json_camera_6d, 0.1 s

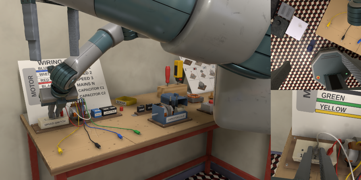R -337 99 966, -39 56 73, 84 -12 54, 17. L -193 -90 575, 0 97 22, 38 -21 90, 128. Base. Camera 1174, 0 -97 -22
{"right": {"position": [-0.337, 0.099, 0.966], "rotation": [-0.389, -0.820, 0.420, 0.836, -0.123, 0.535], "gripper": 0.017}, "left": {"position": [-0.193, -0.090, 0.575], "rotation": [-0.924, -0.084, 0.373, 0.382, -0.208, 0.901], "gripper": 0.128}, "base": [0.000, 0.000, 0.000]}

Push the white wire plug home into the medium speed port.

{"right": {"position": [-0.337, 0.097, 0.964], "rotation": [-0.390, -0.820, 0.419, 0.836, -0.124, 0.535], "gripper": 0.024}, "left": {"position": [-0.192, -0.090, 0.575], "rotation": [-0.924, -0.085, 0.372, 0.382, -0.207, 0.901], "gripper": 0.128}, "base": [0.000, 0.000, 0.000]}
